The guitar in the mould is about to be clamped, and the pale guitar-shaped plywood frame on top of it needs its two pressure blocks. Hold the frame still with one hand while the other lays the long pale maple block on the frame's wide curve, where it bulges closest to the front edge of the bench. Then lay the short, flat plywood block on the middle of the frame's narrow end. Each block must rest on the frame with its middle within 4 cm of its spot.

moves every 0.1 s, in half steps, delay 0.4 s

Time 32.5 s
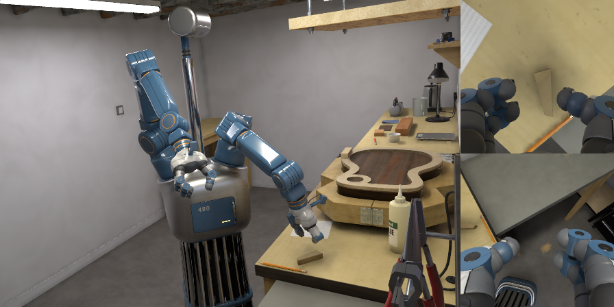C514 R467584508529574440410500456039t500468616i515530617m485530617e420497594 L546637518528595514533504406041t500532607i515469609m485469609e495559574

hold
L499498502
L499504502
L499522502
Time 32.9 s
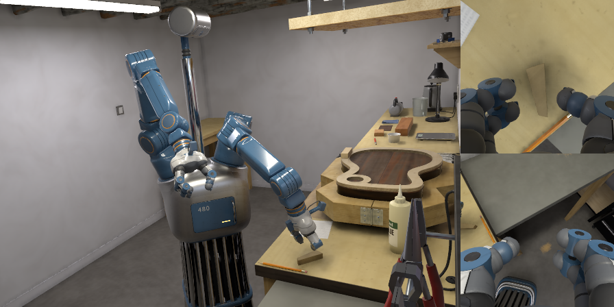C514 R467584508529574440410500456039t500468616i515530617m485530617e420497594 L545640516528595513532503405041t500532607i515469609m485469609e496562573

L501538503e499532497
L502544501e499540497
L500542500e503536499
L499532502e504524497
L499520502e500520500
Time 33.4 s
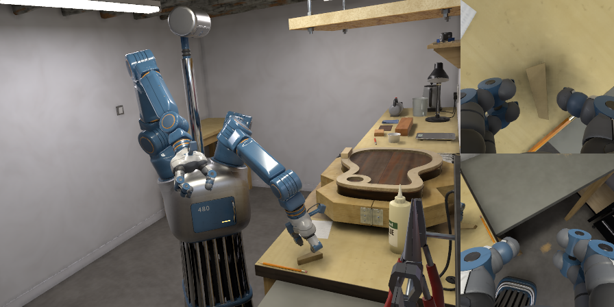C514 R466584508529574440410500456039t500468616i515530617m485530617e420497594 L545643516528595513532503405041t500532607i515469609m485469609e496563573

hold
L501502503
Lm500500501
hold
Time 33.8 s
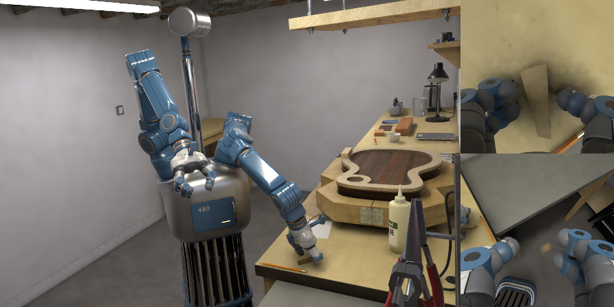C514 R467584508529574440410500456039t500468616i515530617m485530617e420497594 L545651516528595513532503405041t500532607i515469609m485469609e496571573

Lt500496501i500504501m500504501
hold
Lt500495500i500505500m500505500
Lt500495500i500505500m500505500
Lt500495500i500506500m500505500
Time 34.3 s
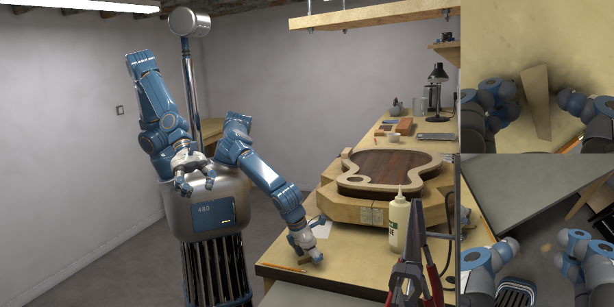C514 R466584508529574440410500456039t500468616i515530617m485530617e420497594 L545652516528595513532503405040t500532607i515469609m485469609e496572573

Lt500495500i500505500m500505500
Lt500495500i500506500m500505500
Lt500495500i500506500
Lt500500499i500501500m500505501
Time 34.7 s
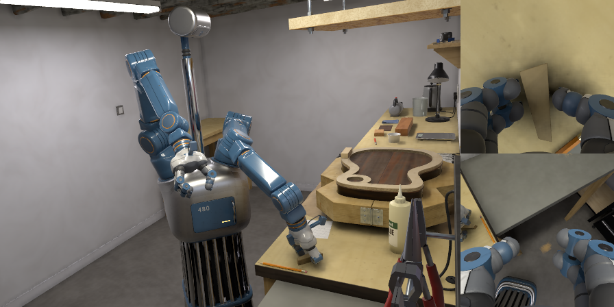C514 R466584508529574440410500456039t500468616i515530617m485530617e420497594 L545652516528595513532503405030t500527608i515474610m485474609e496572573

hold
Lt500501500m500505500
Lm500505500
Lt500498499i500503498m499501499
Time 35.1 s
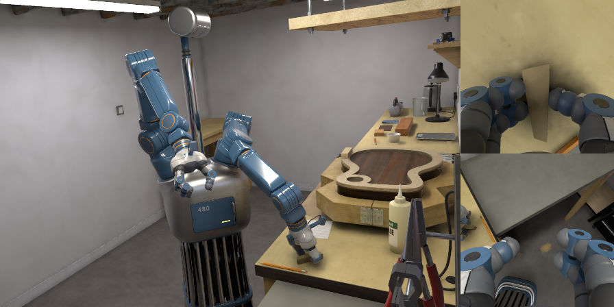C514 R466584508529574440410500456039t500468616i515530617m485530617e420497594 L545652516528595513532503405021t500522608i516479611m485479609e496572573

Lt500495497i500505497m499501498
Lt500493496i500506497m500503498
Lt500495497i500504498m500502499
L500494500t500496498
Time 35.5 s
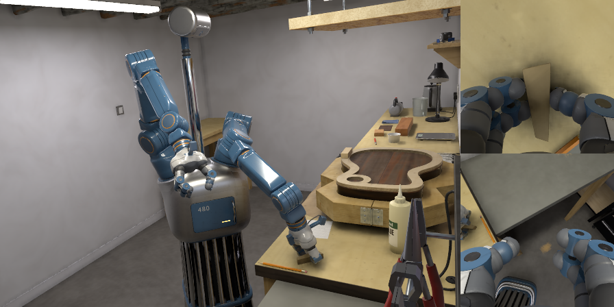C514 R466584508529574440410500456039t500468616i515530617m485530617e420497594 L545652516528595513532503405021t500524608i515479610m485483609e496572573

L500482500
L500470500
L499462502
L499460502
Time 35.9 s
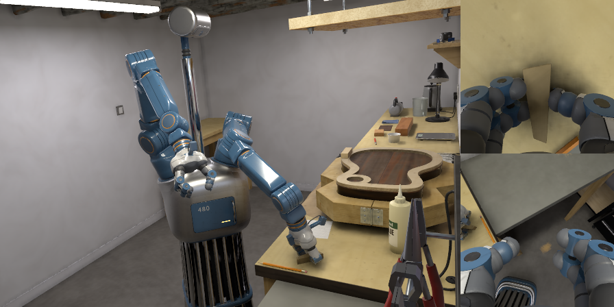C514 R466584508529574440410500456039t500468616i515530617m485530617e420497594 L545652516528595513532503405018t500522607i515480609m485483609e496572573

L500464500
L500472500
L500486500
hold
